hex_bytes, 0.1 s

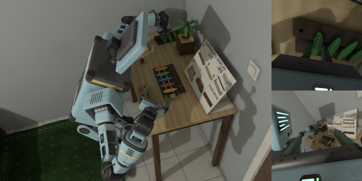R 17 943 819, 36 7 93, 85 39 -36, 110. L 107 1358 1804, 1 100 0, 96 0 27, 29. Base. Camera 1379, -7 74 67, 99 10 0

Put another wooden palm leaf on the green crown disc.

8008008008008008000008017FE7F6800800800FFF800800800
